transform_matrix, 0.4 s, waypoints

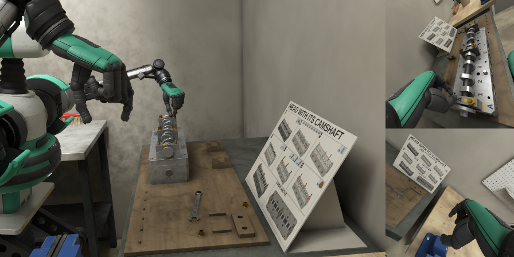R 347 -347 1215, 0 0 -100, 100 1 0, 30, tips 15 16 125, 15 78 126, 6 44 74, -10 40 66, -22 39 59. L 455 560 1008, 3 -5 -100, -58 81 -5, 0, tips 21 -39 123, 16 -57 124, 7 -45 63, -10 -43 56, -22 -41 51. Base. Camera 461 -945 1341, 5 97 -26, 100 -6 -5
right matrix: -0.008 1.000 0.001 0.347 1.000 0.008 -0.002 -0.347 -0.002 0.001 -1.000 1.215; gripper: 0.030; thumb: 0.015 0.016 0.125; index: 0.015 0.078 0.126; middle: 0.006 0.044 0.074; ring: -0.010 0.040 0.066; little: -0.022 0.039 0.059
left matrix: -0.813 -0.582 0.026 0.455 -0.582 0.812 -0.046 0.560 0.005 -0.053 -0.999 1.008; gripper: 0.000; thumb: 0.021 -0.039 0.123; index: 0.016 -0.057 0.124; middle: 0.007 -0.045 0.063; ring: -0.010 -0.043 0.056; little: -0.022 -0.041 0.051
base: 0.000 0.000 0.000

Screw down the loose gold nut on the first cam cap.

right matrix: -0.004 1.000 0.004 0.348 1.000 0.004 -0.004 -0.346 -0.004 0.004 -1.000 1.215; little: -0.021 0.039 0.060
left matrix: -0.752 -0.658 0.034 0.457 -0.659 0.751 -0.040 0.562 0.001 -0.053 -0.999 1.009; thumb: 0.016 -0.044 0.121; index: 0.017 -0.048 0.121; ring: -0.011 -0.043 0.057; little: -0.021 -0.041 0.051
